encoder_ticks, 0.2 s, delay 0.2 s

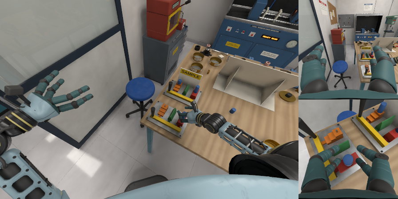R joints -28 46 -7 111 28 -28 102, 434 -306 103, 70 19 -69, 25 -97 -1, 39, tips 19 -28 131, 19 28 131, -19 27 131, -19 -27 131. L joints -5 -8 20 143 -116 78 -134, 448 158 450, 73 -68 -7, -68 -73 -2, 112, tips 19 66 131, 19 -66 131, -19 -66 131, -19 66 131. Torso joints 909. Base. Camera 123 -19 749, 57 -14 -81, -24 -97 0
1733,2571,1970,3313,2367,1730,3211,39,19,-28,131,19,28,131,-19,27,131,-19,-27,131,1987,1956,2272,3672,727,2938,521,112,19,66,131,19,-66,131,-19,-66,131,-19,66,131,909,0,0,2048

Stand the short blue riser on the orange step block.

1668,2615,2072,3431,2394,1649,3256,40,19,-29,131,19,29,131,-19,29,131,-19,-30,131,1988,1956,2272,3673,727,2938,522,112,19,66,131,19,-66,131,-19,-66,131,-19,66,131,908,0,0,2048
